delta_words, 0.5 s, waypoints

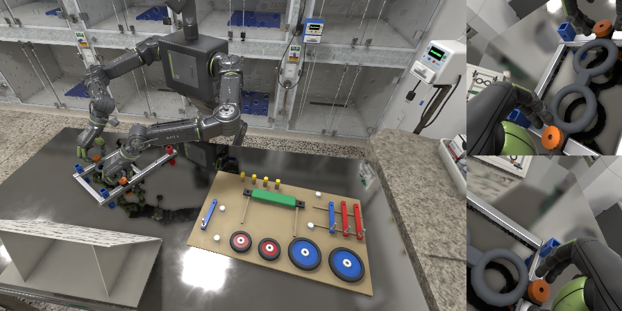R -557 683 707, -2 100 -3, -67 -4 -74, 35, tips 14 22 124, 24 72 126, 6 73 125, -10 41 60, -21 39 55. L -412 680 583, -3 100 -1, 97 4 25, 34, tips 15 -22 124, 24 -71 125, 6 -71 125, -10 -41 60, -21 -39 55. Base. Camera 725, 1 69 73, 100 -1 0

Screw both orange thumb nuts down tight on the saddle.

R left 2 near 1 tipnear 1 ccw 44 close 1t500499500i500499500m500499500r500499506l500500504 L left 1 ccw 44 close 1t500501500i500500500m500500500r500500505l500500504 B500499499
